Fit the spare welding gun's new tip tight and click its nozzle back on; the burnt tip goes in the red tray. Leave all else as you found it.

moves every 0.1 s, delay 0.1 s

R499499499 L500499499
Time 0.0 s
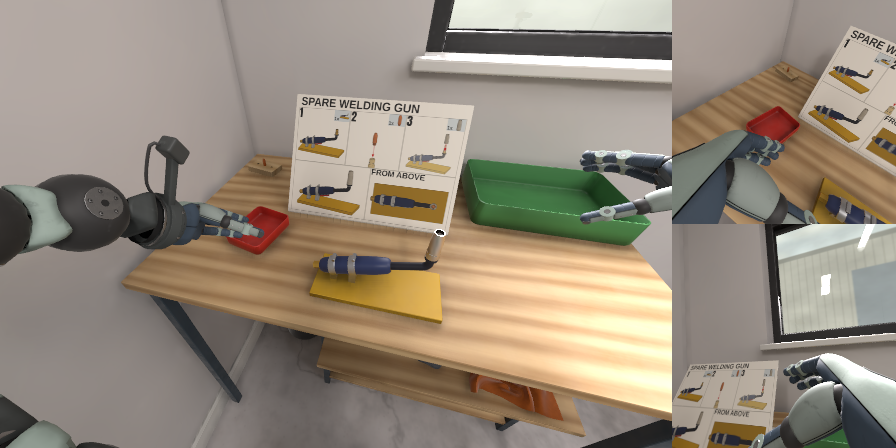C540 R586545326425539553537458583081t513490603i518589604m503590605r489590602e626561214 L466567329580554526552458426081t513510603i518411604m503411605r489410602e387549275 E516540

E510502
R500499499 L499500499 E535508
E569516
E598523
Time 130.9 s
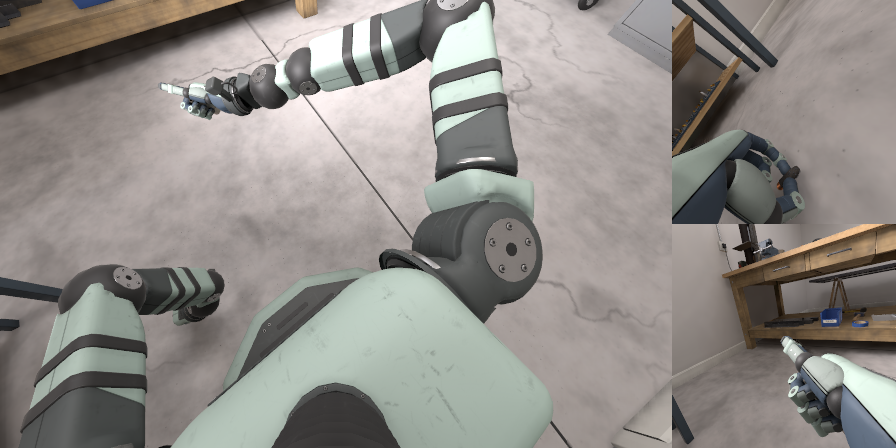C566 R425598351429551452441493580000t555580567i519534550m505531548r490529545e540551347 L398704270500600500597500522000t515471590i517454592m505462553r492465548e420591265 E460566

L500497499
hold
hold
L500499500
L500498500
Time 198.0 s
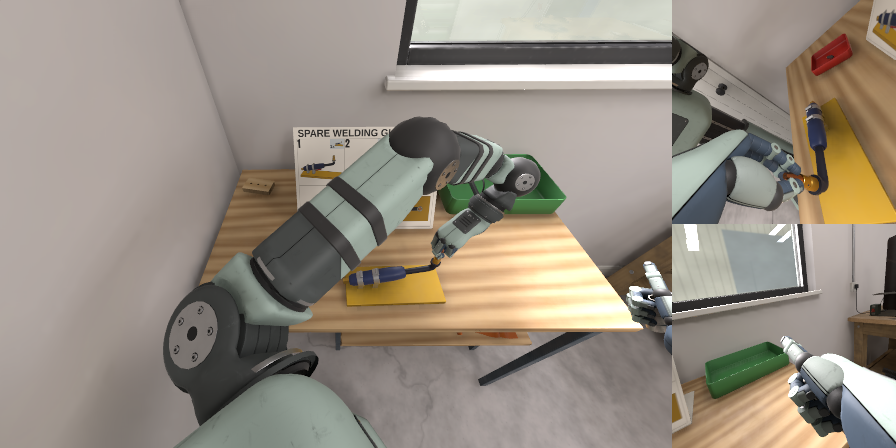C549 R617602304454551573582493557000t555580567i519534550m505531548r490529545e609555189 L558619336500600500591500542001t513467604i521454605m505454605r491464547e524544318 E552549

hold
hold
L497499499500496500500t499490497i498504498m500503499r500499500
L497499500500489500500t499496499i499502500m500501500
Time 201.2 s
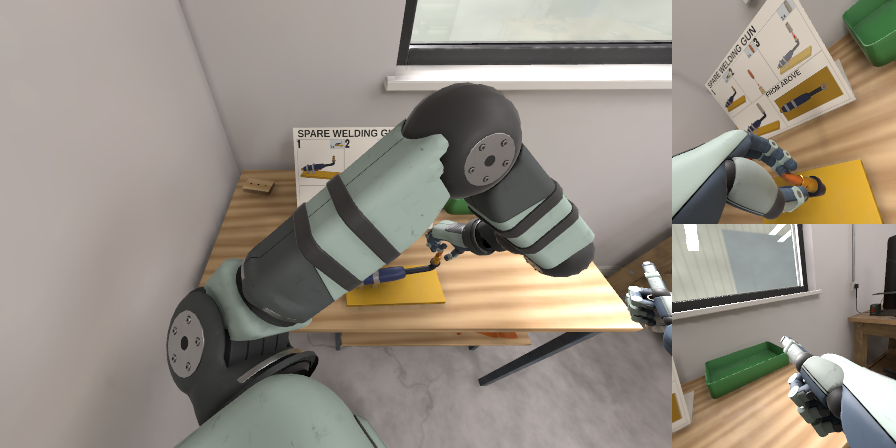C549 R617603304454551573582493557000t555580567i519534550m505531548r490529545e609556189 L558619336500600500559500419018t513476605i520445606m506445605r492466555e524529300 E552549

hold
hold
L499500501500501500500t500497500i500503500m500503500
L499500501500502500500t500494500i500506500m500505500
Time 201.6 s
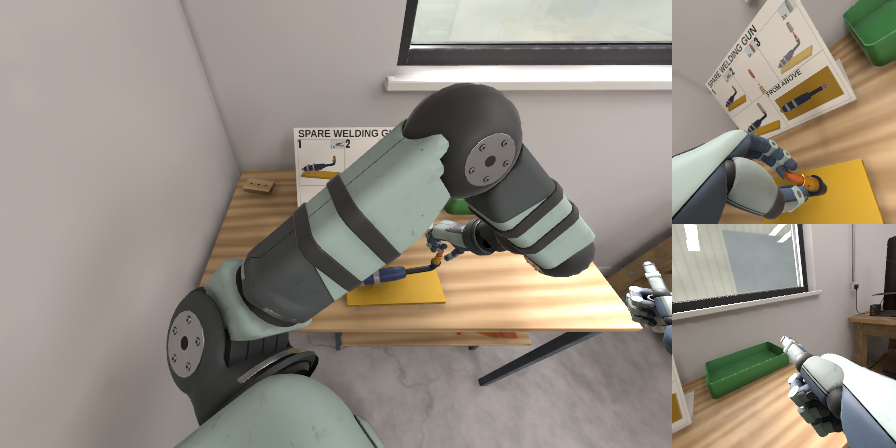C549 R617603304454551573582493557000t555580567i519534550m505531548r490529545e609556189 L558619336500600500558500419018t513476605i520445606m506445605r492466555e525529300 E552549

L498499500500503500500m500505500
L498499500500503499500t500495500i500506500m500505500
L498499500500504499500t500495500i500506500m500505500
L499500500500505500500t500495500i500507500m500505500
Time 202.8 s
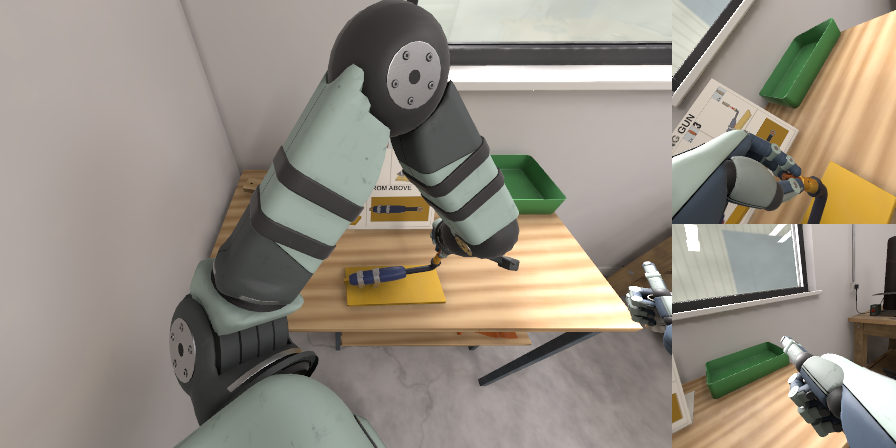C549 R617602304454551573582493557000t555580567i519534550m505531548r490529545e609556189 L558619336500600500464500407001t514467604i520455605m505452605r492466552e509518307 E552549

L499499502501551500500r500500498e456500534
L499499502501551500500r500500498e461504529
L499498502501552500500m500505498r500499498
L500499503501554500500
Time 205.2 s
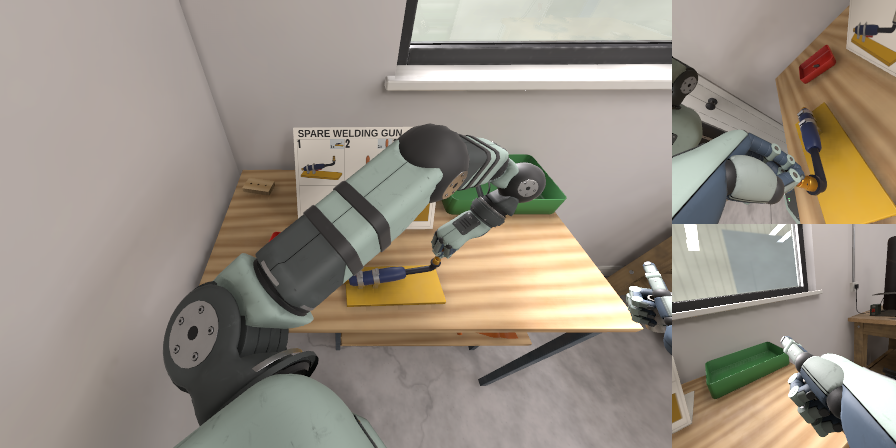C549 R617603304454551573582493557000t555580567i519534550m505531548r490529545e609555188 L559619336500600500593500537000t521461603i521453606m504462601r492463546e526545316 E552549

L497494499500479500500t492507501i499499499m501488504r500501504
L497492499501465500500t492514502i499493500m501484504r500502507
L496488499500454500500t492514501i500491499m501484503r500501506
L496487500500447500500t495511500i499492499m500488501r500501504
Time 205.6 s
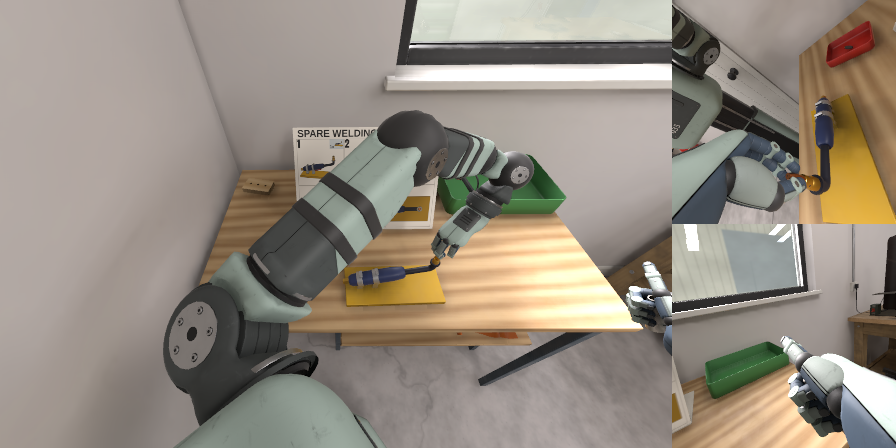C549 R617603304454551573582493557000t555580567i519534550m505531548r490529545e609555189 L558616336500600500567500574013t514473604i520448606m505447605r492466553e518542324 E552549

L498487501499445500500t498505500i499496500m500496500r500501503
L499486501499445499500t500501500i499499500
L499486500499445499500i500501500m500502500r500500501
L499487499499449499500
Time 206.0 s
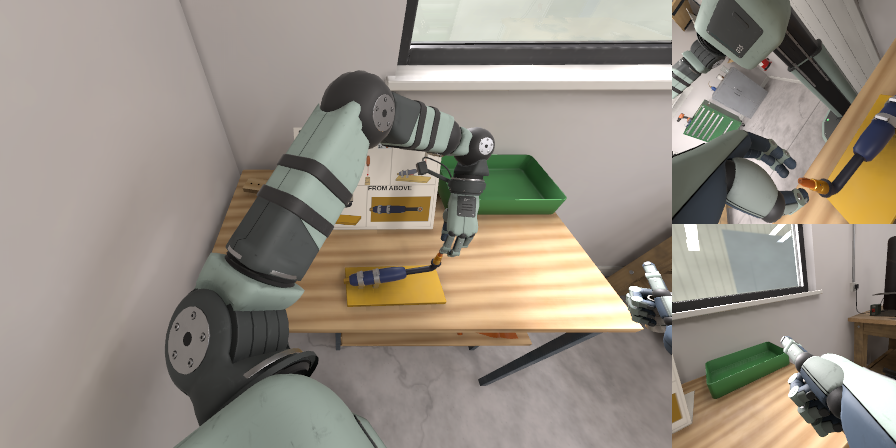C549 R617603304454551573582493557000t555580567i519534550m505531548r490529545e609556188 L558612336500600500503500600022t512478604i520444605m505443605r492466556e506536329 E552549

L498492499500468500500m500501500
L498497499500488500500
hold
hold
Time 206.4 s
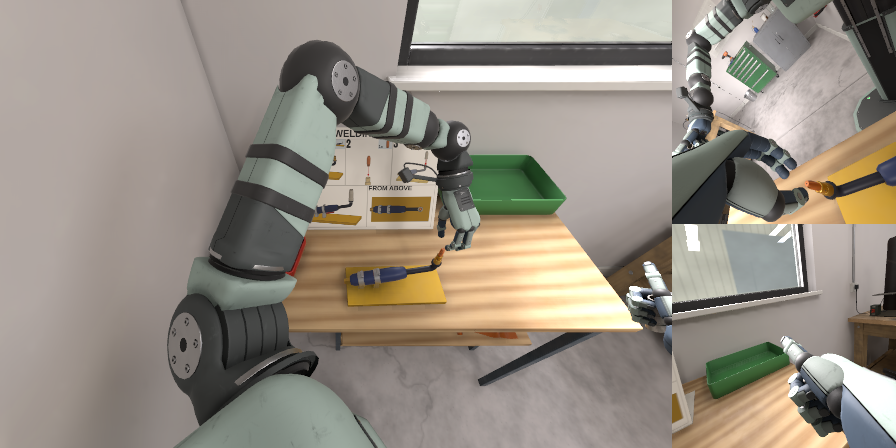C549 R617602304454551573582493557000t555580567i519534550m505531548r490529545e609556189 L558609336500600500464500593020t513477604i520444605m505444605r492466556e495529331 E552549

hold
hold
L498498498
L499498497
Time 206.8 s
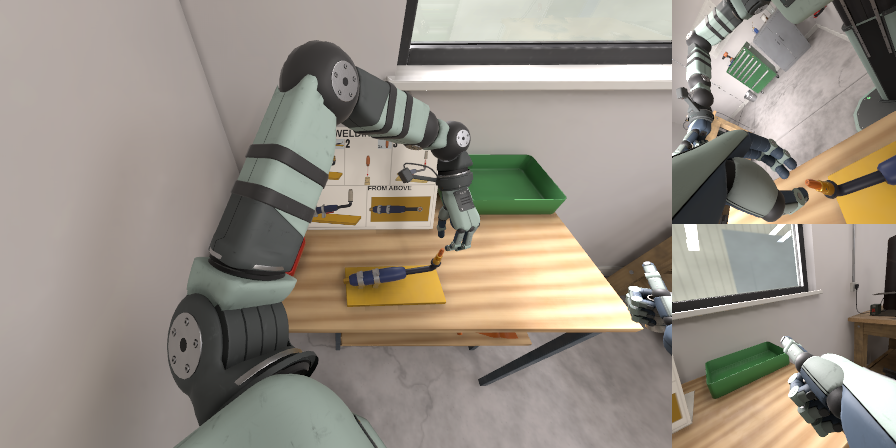C549 R617603304454551573582493557000t555580567i519534550m505531548r490529545e609556189 L558609336500600500465500594020t513477604i520444605m505444605r492466556e495529331 E552549

hold
hold
hold
hold
Li500499500
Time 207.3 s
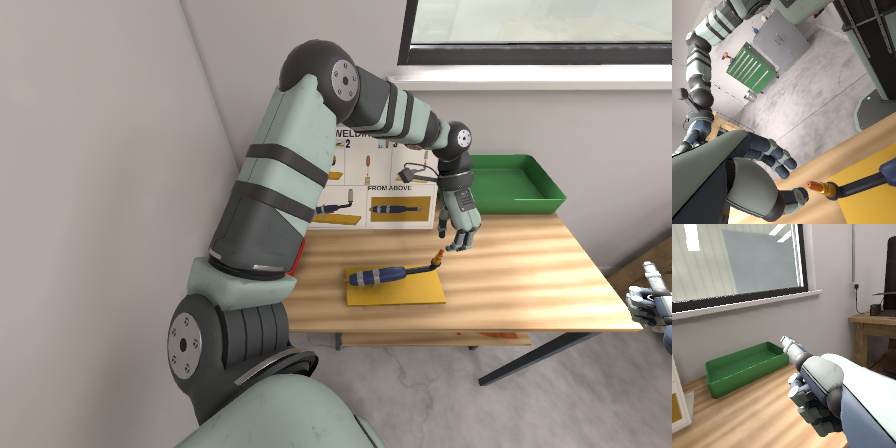C549 R617603304454551573582493557000t555580567i519534550m505531548r490529545e609556189 L558609336500600500465500594020t513477604i520444605m505444605r492466556e495529330 E552549

Lt500506501i500492502m500505497
Lt500517502i497480502m499515484
Lt500527500i497473499m499518470
Lt500527498i494476497m500511467
Li495486497m501505477
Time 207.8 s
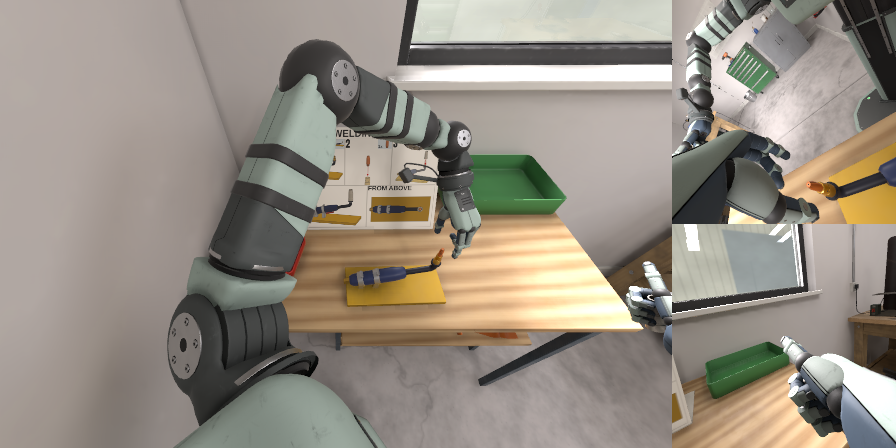C549 R617603304454551573582493557000t555580567i519534550m505531548r490529545e609556189 L558609336500600500465500594043t513497606i517421606m504462581r492466556e495529330 E552549

Li496494498m501501490
Lm501501495
Lm500499496
L498500499498499499500t500494501i500503501
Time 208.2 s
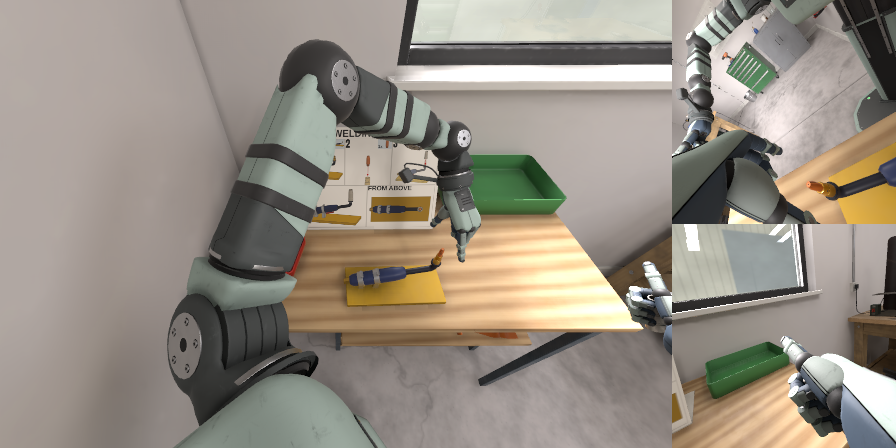C549 R617603304454551573582493557000t555580567i519534550m505531548r490529545e609556189 L558609336500600500465500594059t512510603i513412604m505464564r492466556e495529330 E552549

L497500501491496497500t500490501i500506501
L496501502484492496500t500488501i500508501
L495501503477489494500t500489500i500509500
L495502503473487492500t500489500i500506499
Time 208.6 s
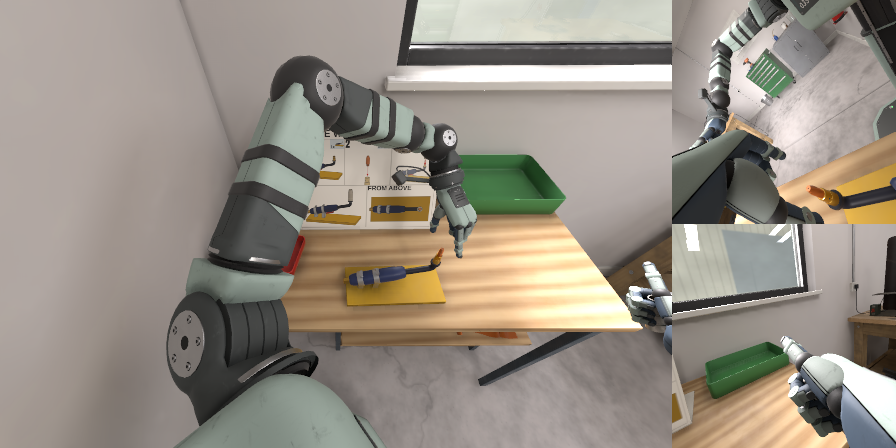C549 R617603304454551573582493557000t555580567i519534550m505531548r490529545e609556189 L558609336505599484458517589044t513499605i513422607m505463562r492466556e490534336 E552549

L494503504471485492500t500489500
L494503503471484493500t500495500i500504499
L494503502471483493500t500497500i500507500
L495503501471482494500t500498500i500504500
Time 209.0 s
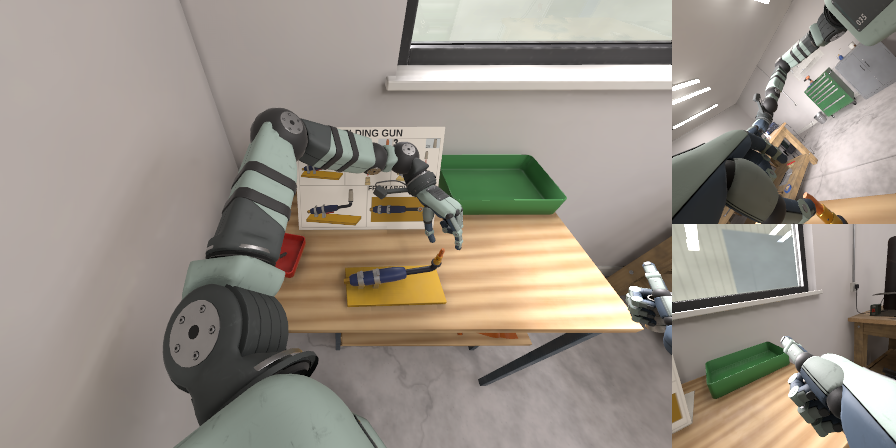C549 R617603304454551573582493557000t555580567i519534550m505531548r490529545e609556188 L557610336523582448445555563030t513489605i513428605m505463562r492466556e476555347 E552549

L495503501471481496500t500498500i500504500
L495503500472480497500t500500499
L494503499472479498500t500495499i500506499m500501499r500500499
L495503499472479499500t500499500i500502500m500501500r499500500
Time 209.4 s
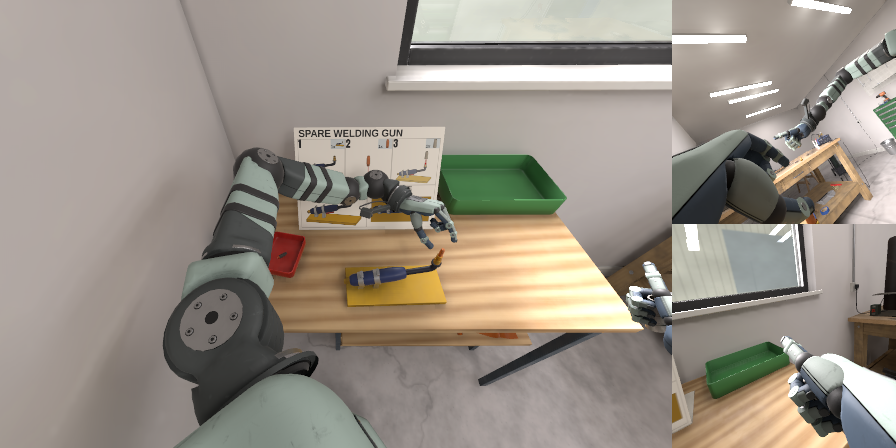C549 R617602304454551573582493557000t555580567i519534550m505531548r490529545e609556189 L556610336545554429436575517026t513487604i513433606m505463562r492466556e464575349 E552549

L495502498473479500500t500498500i500503500r499500500
L496503497473479501500t500501500i500499500r500500501
L496503497473478502500t500501500r501500500
L496502497474478502500i500499500
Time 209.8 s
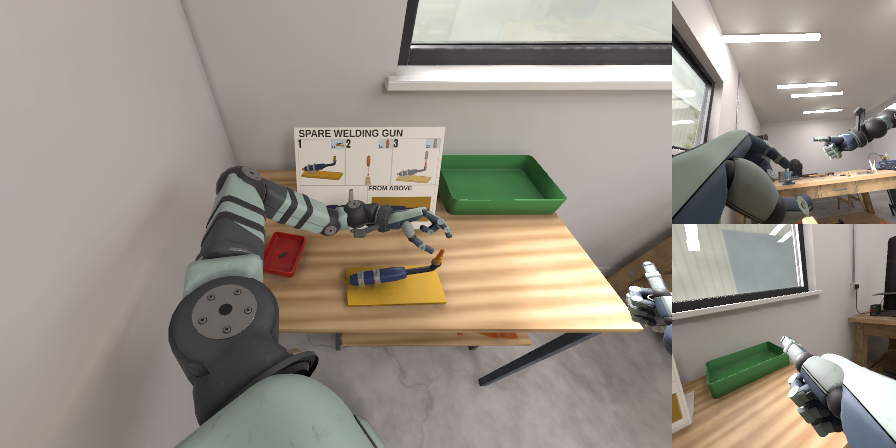C549 R617602304454551573582493557000t555580567i519534550m505531548r490529545e609556189 L555610336567526431438571467023t513485604i513436605m505464562r491466556e454583347 E552549

L495502497474478503500
L496503497474478504500
L496502497474477504500
L497501496474477504500e499512497
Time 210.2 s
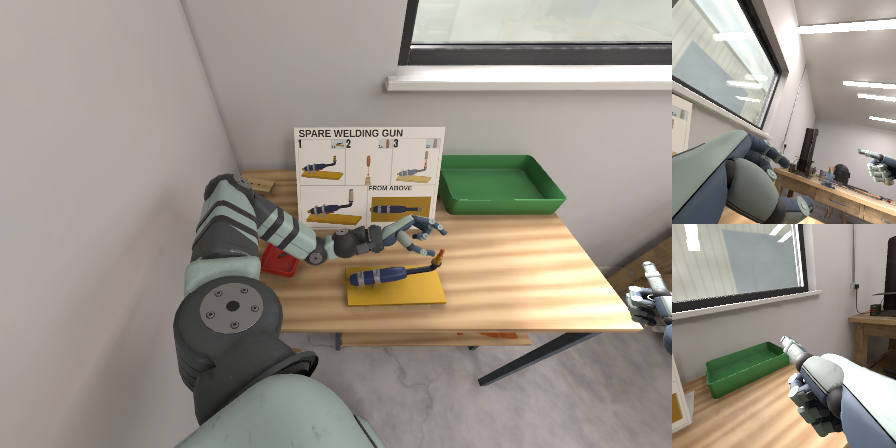C549 R617602304454551573582493557000t555580567i519534550m505531548r490529545e610556189 L554611336586506450453547425024t513486604i513435605m505464562r492466556e448586345 E552549

L497501496475477505500
L498503496476479505500
L500509496479482504500
L502517496483486503500e521525498
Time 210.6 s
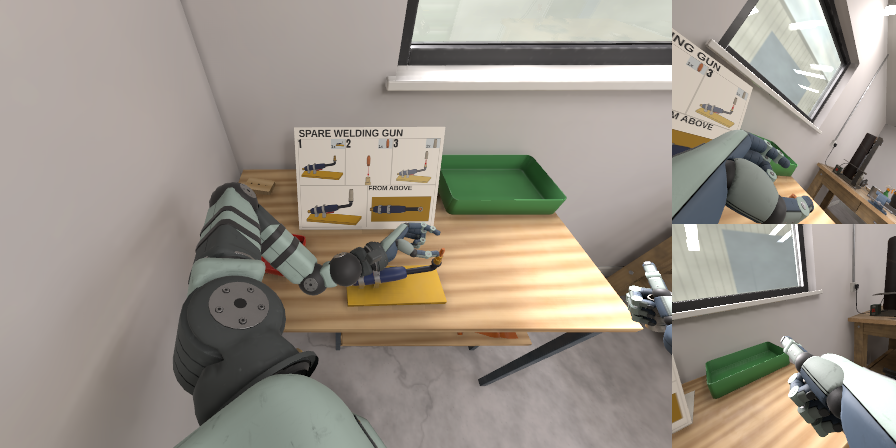C549 R617602304454551573582493557000t555580567i519534550m505531548r490529545e610556189 L554611336598499479479512403024t513486604i513435605m505464562r492466556e449591344 E552549

L503522497491492502500e514525495
L503520499e507519494
L501511499
hold
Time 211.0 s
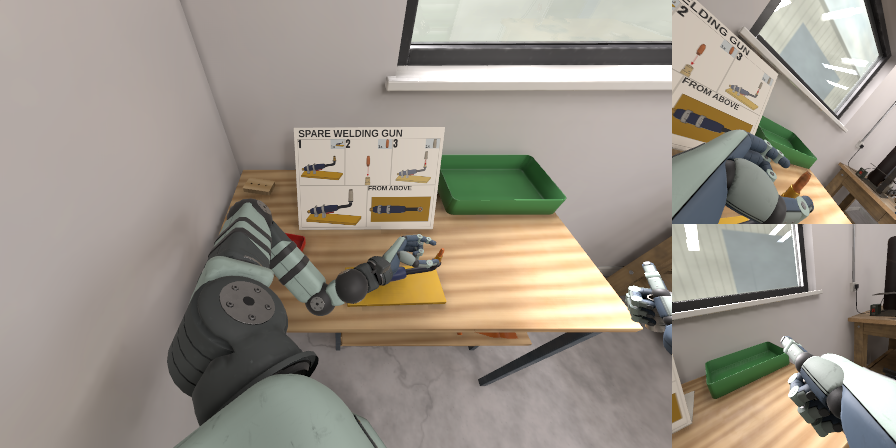C549 R617603304454551573582493557000t555580567i519534550m505531548r490529545e609556189 L555620336599500489489500401024t513486604i513435605m505464562r492466556e455600343 E552549

hold
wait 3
L501499500
hold
hold
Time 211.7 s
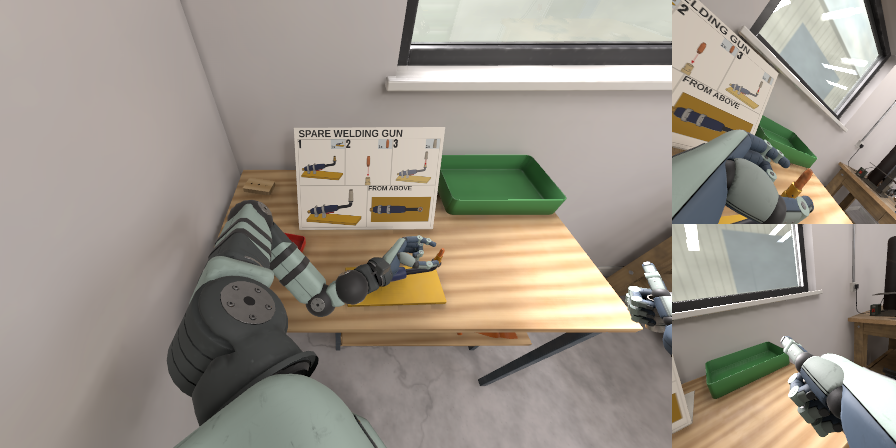C549 R617603304454551573582493557000t555580567i519534550m505531548r490529545e609556189 L555620336599500489489500401024t513486604i513435605m505464562r492466556e455601343 E552549

hold
L502497498t500498500i500503500
L504495498t500495500i500505500
L505495498i500505500
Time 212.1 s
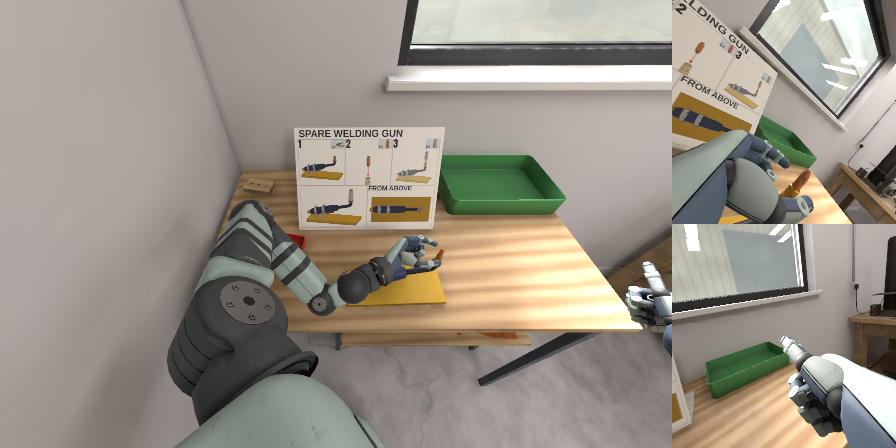C549 R617603304454551573582493557000t555580567i519534550m505531548r490529545e609556189 L556620336599500489489500401022t513485604i513437605m505464562r492466556e456601343 E552549

L506496498t500496500i500505500
L506497498t500497500i500505500
L505498498t500497500i500505500
L505499498t500497500i500505500
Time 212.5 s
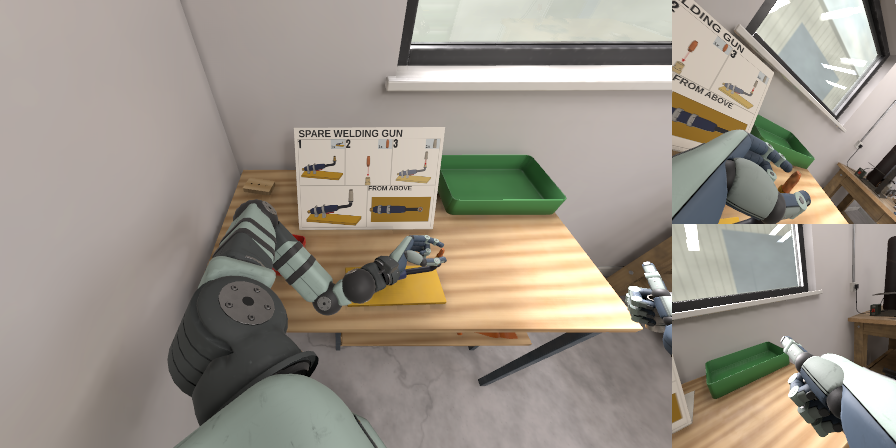C549 R617603304454551573582493557000t555580567i519534550m505531548r490529545e609556189 L559618336599500488488500401014t513480604i513443605m505464562r492466556e458601343 E552549

L505499498t500496500i500505500
Li500505500
L501499499t500496500i500505500
Lt500496500i501506500
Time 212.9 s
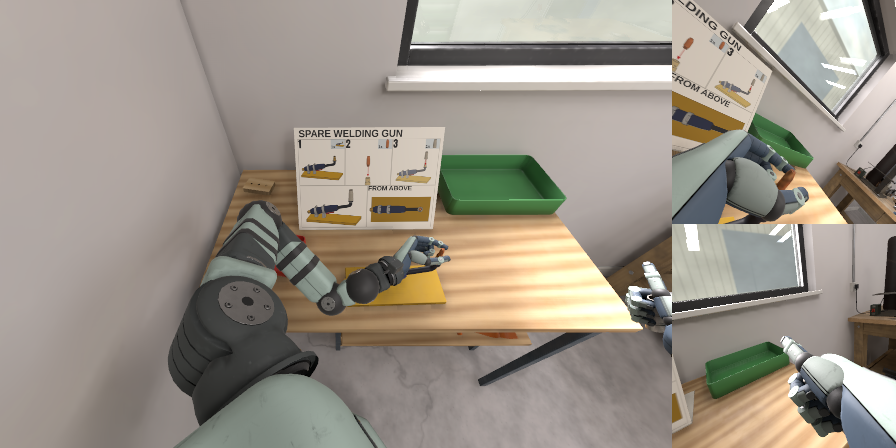C549 R617603304454551573582493557000t555580567i519534550m505531548r490529545e609556189 L560618335599500488488500401008t513476604i513449606m505464562r492466556e459602343 E552549

L500499499t500496500i501506500
L501500499t500496500i501506500
L502500499t500496500i501505499
L503499498t500496500i500502499
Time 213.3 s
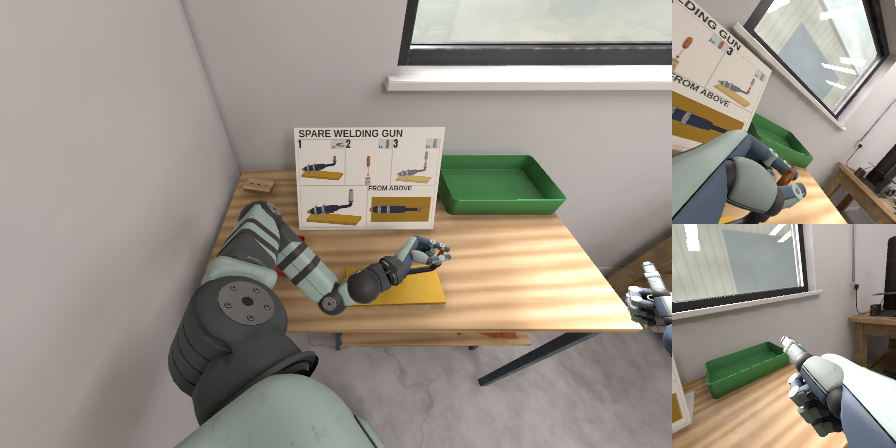C549 R617603304454551573582493557000t555580567i519534550m505531548r490529545e609556189 L561618335599500488488500401000t513472604i514454606m505464562r492466556e460602343 E552549

L504499498t500496500
L505499498t500496500
L505499498t500496500i500499500
L504499498t500496500
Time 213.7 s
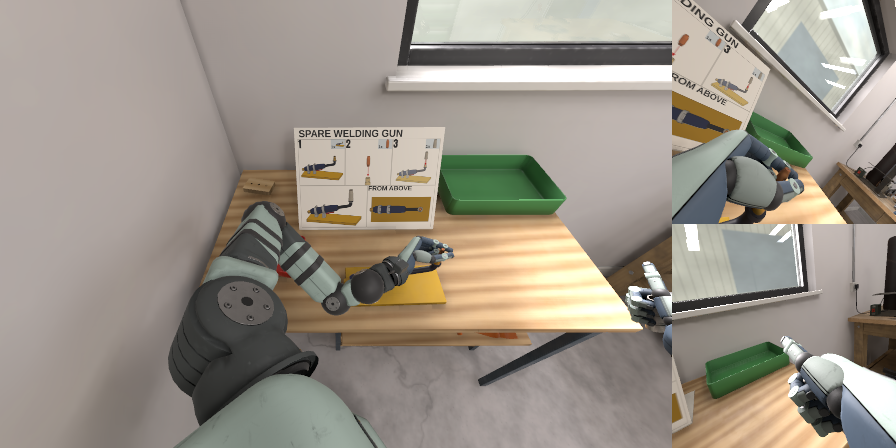C549 R617603304454551573582493557000t555580567i519534550m505531548r490529545e610556189 L563618335599500489489500401000t513467605i514455605m505464561r492466556e462602343 E552549

L504499498t500495498i501505498
Lt502481491i504520491m500499500r500500498
L503499497t505467479i508534478m500500498
Lt504472484i506527483m500500498r500500497
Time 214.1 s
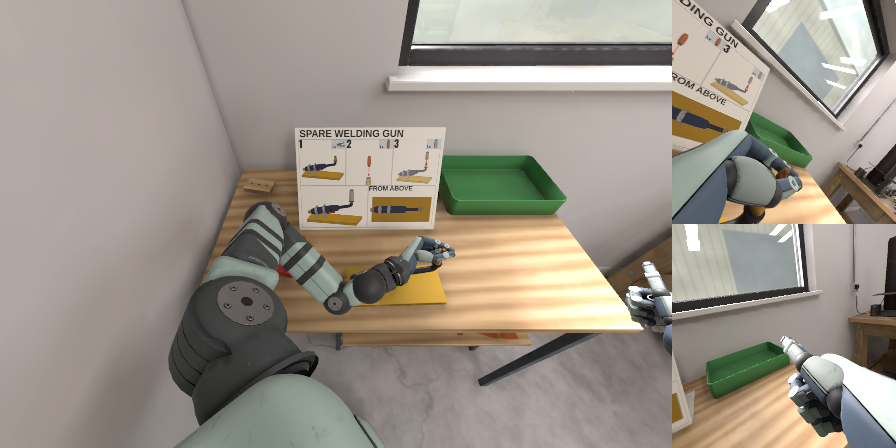C549 R617603304454551573582493557000t555580567i519534550m505531548r490529545e610556189 L564618335599500489489500401000t513464604i514458605m505463560r492466554e463603343 E552549

Lt503481490i504519490m500500498
Lt505479489i504520488m500500498r500500498
L500499497t509465475i508532473m500500498r500500498
L499499496t511461469i510536466m500500498r499500498
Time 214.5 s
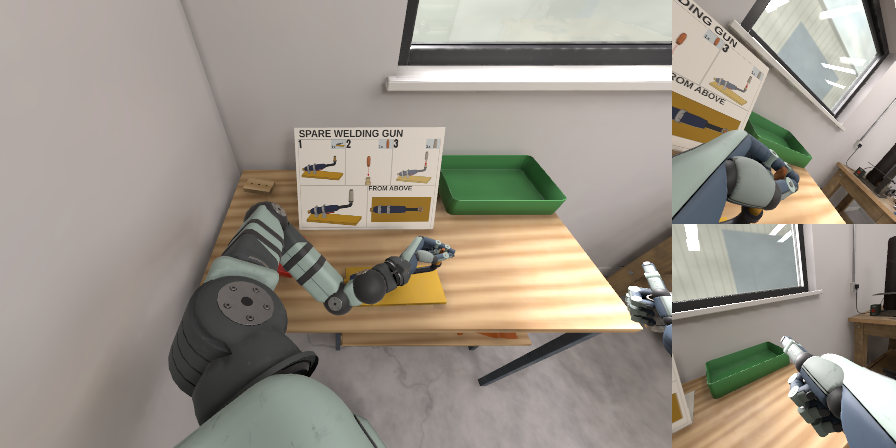C549 R617603304454551573582493557000t555580567i519534550m505531548r490529545e610556189 L564618335599500488488500401000t509463603i515460604m505462556r492466552e463603343 E552549

L498500497t512464472i508531471m500500498r499500498
Lt511468475i506525478m500501499r500500498
Li506524479r500499498
Lr500499498
L497500497500499500500i506526477
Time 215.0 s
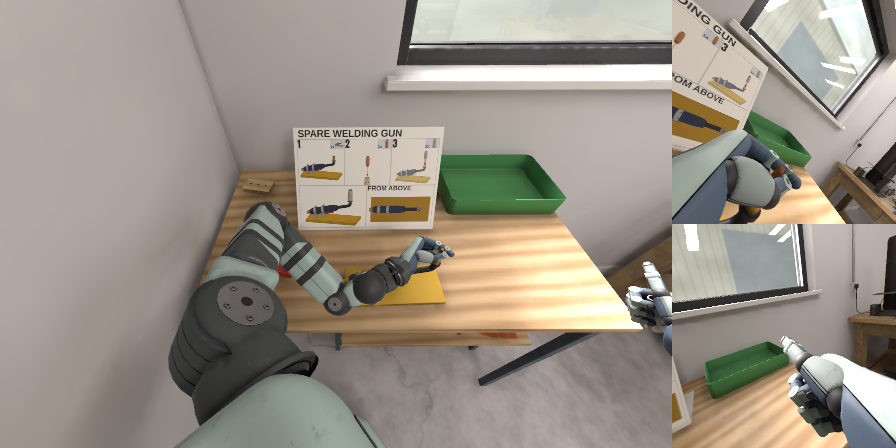C549 R617603304454551573582493557000t555580567i519534550m505531548r490529545e609556189 L564618335599500488488500401000t508457599i516467599m505460553r492465549e462603343 E552549

hold
Lr500499499
L497500497500501500500
L499499498500504499500
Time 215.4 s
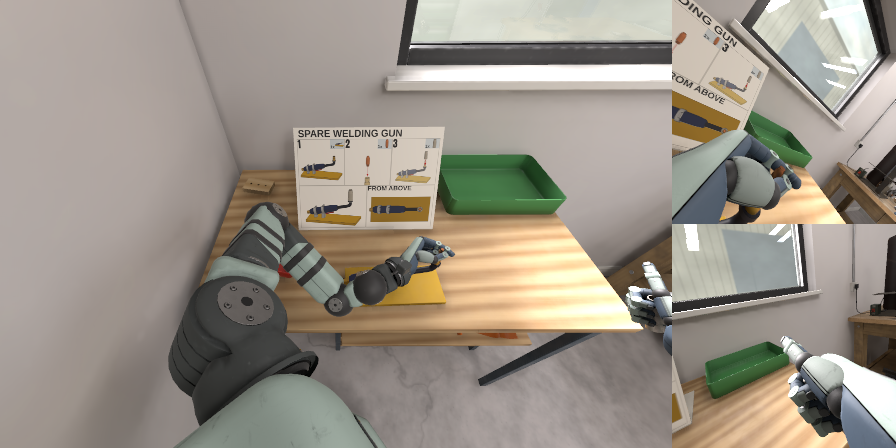C549 R617603304454551573582493557000t555580567i519534550m505531548r490529545e609556188 L564618335599500489489500401000t508456599i516468600m505461553r491464547e462603343 E552549

L500499499500508499500
L500499499501515500500
L500499499501522500500
L499499499500525500500t512468475i506524479
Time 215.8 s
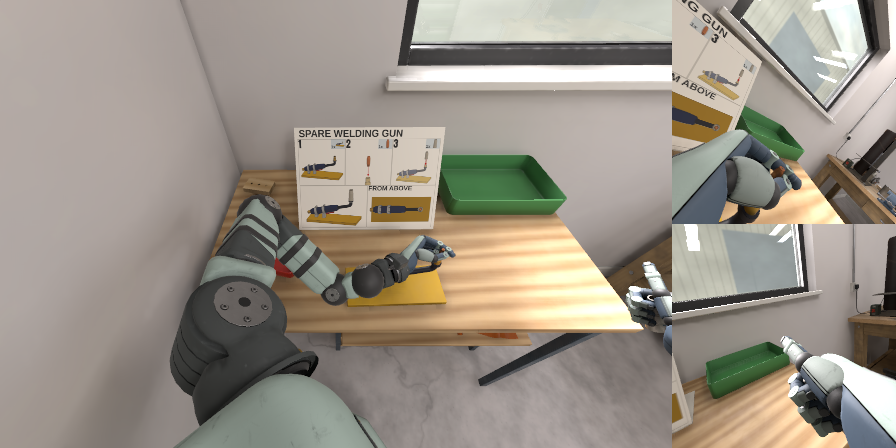C549 R617603304454551573582493557000t555580567i519534550m505531548r490529545e609556189 L565618334597500476476500403000t508457599i516469599m505461552r491464547e459597345 E552549

L498499499500526500500
L498499499500526500500
L498499499500526500500
L498499500500526500500
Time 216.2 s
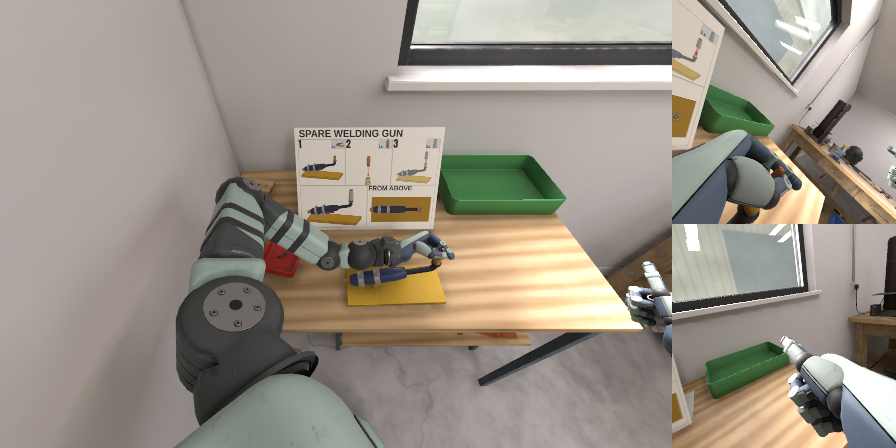C549 R617603304454551573582493557000t555580567i519534550m505531548r490529545e609556189 L564618332582499443443500418000t509457599i516469599m505462550r491464547e452588346 E552549

L497499500501526500500e509497503
L497499500501526500500
L497499500500526500500
L497499501500526500500t512468474i506522480
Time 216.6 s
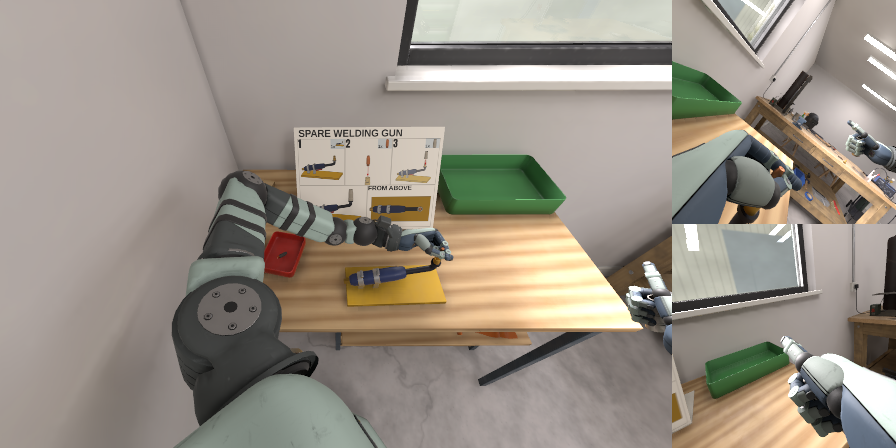C549 R617603304454551573582493557000t555580567i519534550m505531548r490529545e609556189 L562618331555500416416500445000t509456599i516469599m505462550r491464547e455586347 E552549

L497499501501526500500
L497499501501526499500
L497499501500524499500i505521482
L497499502500516499500
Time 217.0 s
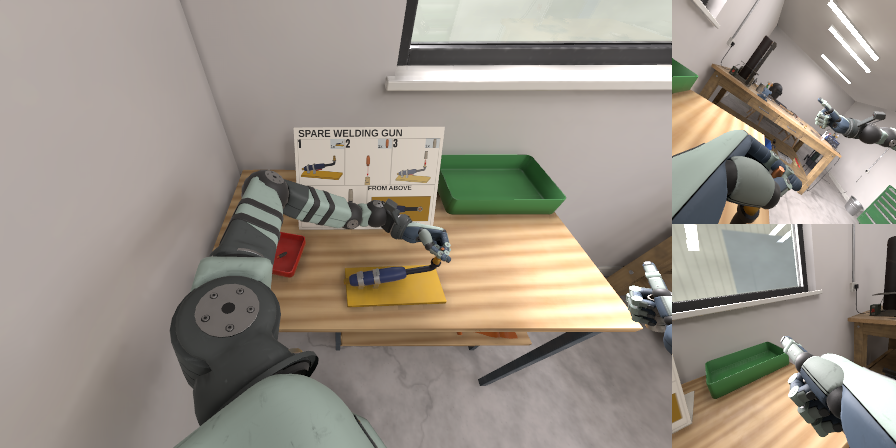C549 R617602304454551573582493557000t555580567i519534550m505531548r490529545e609556189 L560618330520500402402499480000t509456599i517470598m505462549r491464547e466587349 E552549

hold
hold
hold
hold
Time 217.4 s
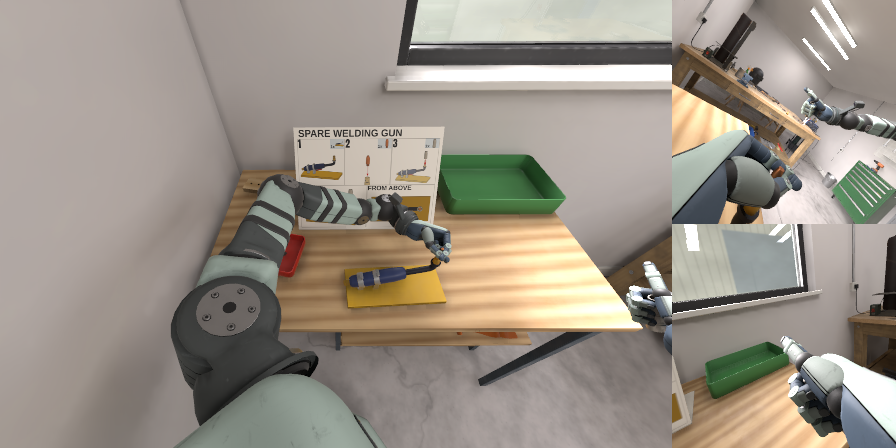C549 R617602304454551573582493557000t555580567i519534550m505531548r490529545e609556189 L559618330506500400400499494000t509456599i516470599m505462549r491464547e471589349 E552549

L498499501t507481488i503513491m500500502
Lt500498499i500501499m500500501
Lt500501500i500500499
L498499503i500500499
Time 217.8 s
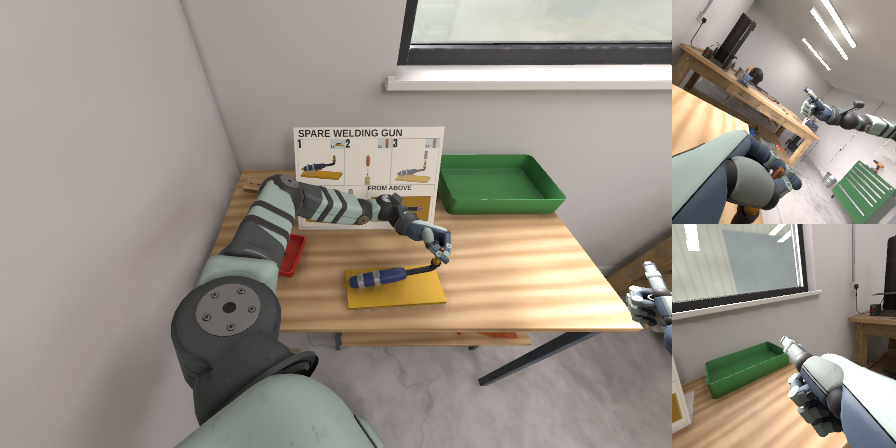C549 R617602304454551573582493557000t555580567i519534550m505531548r490529545e609556189 L559618330506500400400500494000t508458600i516468600m505462549r491464547e471589348 E552549

L498499504t502499499
L499499505t502500500i500500499
L499499505t503505501i499494501m500500501r500500501
L499500506t505516503i497482504m500501503r500501504
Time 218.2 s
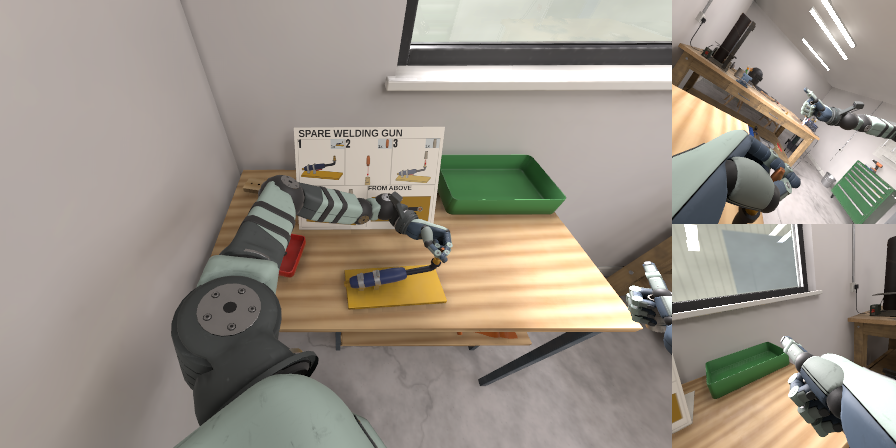C549 R617602304454551573582493557000t555580567i519534550m505531548r490529545e609556189 L559618331506500400400500494000t507459600i516466599m505462550r491464547e472589349 E552549

L499499505t507526504i496471505m500501509r500502505
L499498504t506522505i495468505m500500506r500502506
L499495504t502510502i498486502m500500504
L499491505i500499501m500500505r500500503
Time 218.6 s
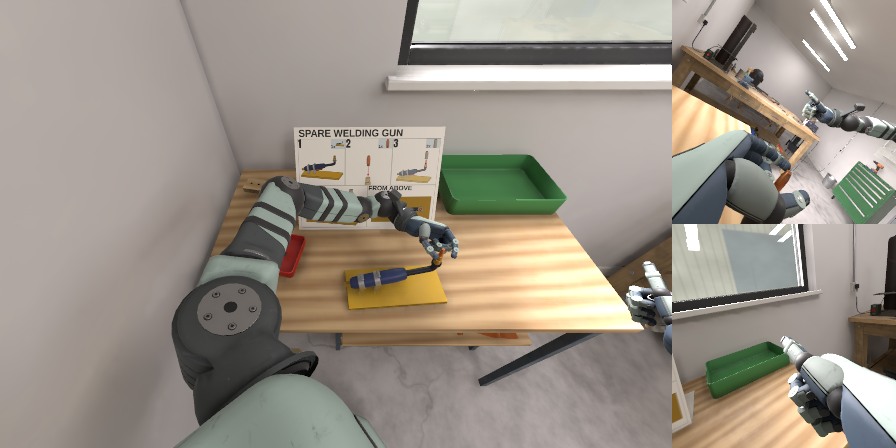C549 R617602304454551573582493557000t555580567i519534550m505531548r490529545e609556189 L559618333506500400400500494020t513482604i512436605m505463557r491466553e472590348 E552549

L499485507r500500502
L498480509i501503500
L498476509
L499476506i500501500m500500501
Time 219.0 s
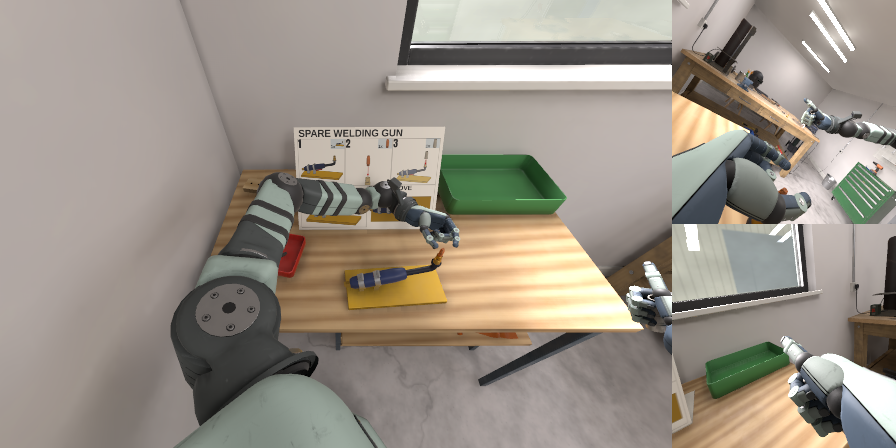C549 R617602304454551573582493557000t555580567i519534550m505531548r490529545e609556189 L559611337506500400400500494018t512482604i513439605m505464561r491466555e472588348 E552549

L499484503
L499494500
hold
hold
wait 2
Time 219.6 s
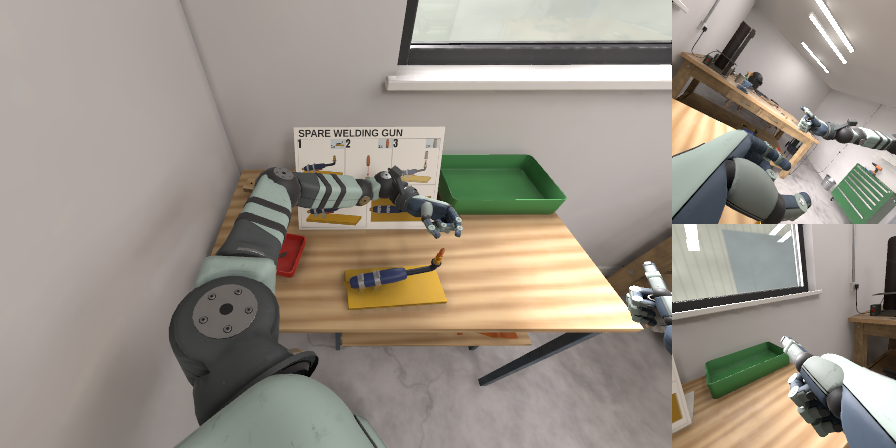C549 R617602304454551573582493557000t555580567i519534550m505531548r490529545e609556189 L559606339506500400400500494018t512482604i513439605m505464562r491466555e471585349 E552549

hold
L500499497
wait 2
L499499499
R497499500 L498499500501499500500
R487500505504496503500 L496500502504494501500
